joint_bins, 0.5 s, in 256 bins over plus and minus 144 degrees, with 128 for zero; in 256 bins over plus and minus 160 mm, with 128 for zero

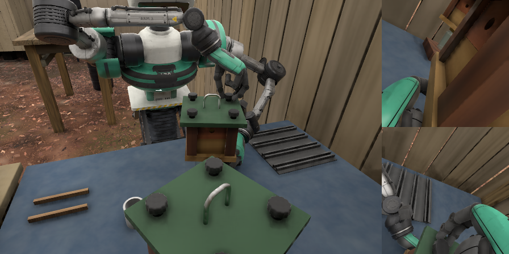R joints 129 20 -97 100 108 -53 14, 439 121 254, 0 0 -100, 40 92 0, 18, tips 13 30 124, 24 64 125, 6 63 125, -10 40 58, -21 40 53. L joints 37 65 -57 117 125 -4 11, 474 63 58, -1 -95 -30, -100 1 0, 78, tips 14 2 124, 24 -91 126, 6 -91 126, -10 -43 56, -22 -42 51. Torso joints 198. Base. Camera 994 -168 513, -82 26 -51, 30 95 0

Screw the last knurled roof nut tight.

143 114 120 127 120 112 190 9 129 128 128 128 128 128 128 128 128 128 129 127 127 130 127 129 128 127 128 128 128 128 169 128 128 128 128 128 128 128 128 128 128 128 128 128 128 128 127 128 128 128
